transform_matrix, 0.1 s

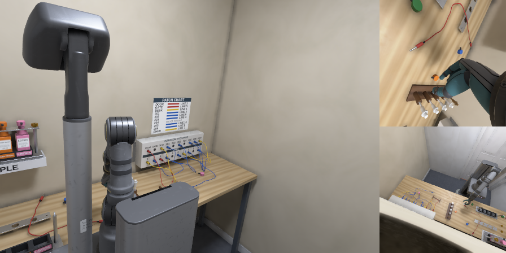R 389 -130 173, 12 -67 -73, 58 64 -50, 15, tips 13 20 105, 13 58 105, 5 37 62. Base. Camera -524 285 777, 70 -67 -26, -66 -74 11
matrix: -0.804 0.582 0.121 0.389 0.366 0.644 -0.672 -0.130 -0.469 -0.496 -0.731 0.173; gripper: 0.015; thumb: 0.013 0.020 0.105; index: 0.013 0.058 0.105; middle: 0.005 0.037 0.062
base: 0.000 0.000 0.000

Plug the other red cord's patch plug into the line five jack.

matrix: -0.955 0.274 0.113 0.391 0.147 0.769 -0.622 -0.098 -0.258 -0.577 -0.775 0.155; middle: 0.005 0.037 0.063
